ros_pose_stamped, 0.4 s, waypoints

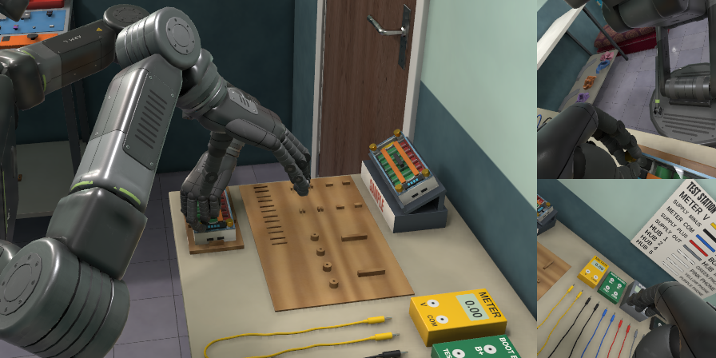R 435 -228 358, 0 0 -100, 100 0 0, 96, tips 15 -12 123, 21 106 124, 4 106 125, -13 107 122, -28 104 102. L 401 145 51, 0 0 -100, 71 71 1, 2, tips 15 -38 124, 25 -53 125, 4 -57 125, -10 -40 64, -21 -39 57. Base. Camera 300 -1028 856, 16 84 -52, 98 -19 0
right_pose: {position: {x: 0.4350, y: -0.2282, z: 0.3576}, orientation: {x: 0.707, y: 0.707, z: 0.000, w: 0.000}}
right_gripper: {position: 0.0960}
right_thumb: {thumb_x: 0.0150, thumb_y: -0.0120, thumb_z: 0.1231}
right_index: {index_x: 0.0211, index_y: 0.1056, index_z: 0.1242}
right_middle: {middle_x: 0.0040, middle_y: 0.1062, middle_z: 0.1253}
right_ring: {ring_x: -0.0125, ring_y: 0.1067, ring_z: 0.1216}
right_little: {little_x: -0.0281, little_y: 0.1044, little_z: 0.1022}
left_pose: {position: {x: 0.4010, y: 0.1454, z: 0.0511}, orientation: {x: 0.382, y: 0.924, z: 0.002, w: 0.002}}
left_gripper: {position: 0.0019}
left_thumb: {thumb_x: 0.0151, thumb_y: -0.0382, thumb_z: 0.1239}
left_index: {index_x: 0.0252, index_y: -0.0534, index_z: 0.1245}
left_middle: {middle_x: 0.0043, middle_y: -0.0568, middle_z: 0.1255}
left_ring: {ring_x: -0.0101, ring_y: -0.0402, ring_z: 0.0636}
left_little: {little_x: -0.0208, little_y: -0.0391, little_z: 0.0574}
base: {forward: 0.0000, left: 0.0000, turn_left: 0.000}

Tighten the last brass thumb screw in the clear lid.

right_pose: {position: {x: 0.4346, y: -0.2280, z: 0.3577}, orientation: {x: 0.707, y: 0.707, z: 0.001, w: 0.000}}
left_pose: {position: {x: 0.3975, y: 0.1437, z: 0.0510}, orientation: {x: 0.366, y: 0.930, z: 0.002, w: 0.001}}
left_gripper: {position: 0.0209}
left_thumb: {thumb_x: 0.0148, thumb_y: -0.0293, thumb_z: 0.1242}
left_index: {index_x: 0.0231, index_y: -0.0681, index_z: 0.1254}
left_middle: {middle_x: 0.0073, middle_y: -0.0653, middle_z: 0.1245}
left_ring: {ring_x: -0.0102, ring_y: -0.0400, ring_z: 0.0662}
left_little: {little_x: -0.0203, little_y: -0.0389, little_z: 0.0597}
base: {forward: -0.0001, left: 0.0000, turn_left: 0.000}
